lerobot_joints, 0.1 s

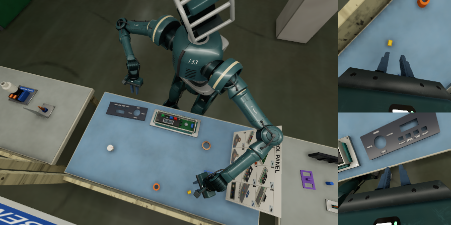R joints 50 70 -72 136 -127 70 41, 355 -219 925, 31 16 -94, 46 -89 0, 24. L joints 59 78 -75 85 -87 54 -22, 480 484 910, 33 -15 -93, -42 -91 0, 30. Torso joints 452. Base. Camera 550 372 1873, -25 -30 -92, -73 68 -2
{"right_j1.pos": 49.6, "right_j2.pos": 70.2, "right_j3.pos": -72.0, "right_j4.pos": 136.4, "right_j5.pos": -127.0, "right_j6.pos": 69.8, "right_j7.pos": 40.6, "right_grip.pos": 21, "left_j1.pos": 58.8, "left_j2.pos": 78.4, "left_j3.pos": -75.0, "left_j4.pos": 85.1, "left_j5.pos": -86.8, "left_j6.pos": 53.8, "left_j7.pos": -22.0, "left_grip.pos": 27, "t1.pos": 451.6, "forward.pos": 0.0, "left.pos": 0.0, "turn_left.pos": 0.0}

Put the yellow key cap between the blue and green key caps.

{"right_j1.pos": 49.0, "right_j2.pos": 78.5, "right_j3.pos": -70.5, "right_j4.pos": 133.1, "right_j5.pos": -120.8, "right_j6.pos": 63.3, "right_j7.pos": 32.1, "right_grip.pos": 21, "left_j1.pos": 59.0, "left_j2.pos": 72.4, "left_j3.pos": -74.1, "left_j4.pos": 75.1, "left_j5.pos": -84.6, "left_j6.pos": 55.3, "left_j7.pos": -30.0, "left_grip.pos": 27, "t1.pos": 451.6, "forward.pos": 0.0, "left.pos": -0.1, "turn_left.pos": 0.0}
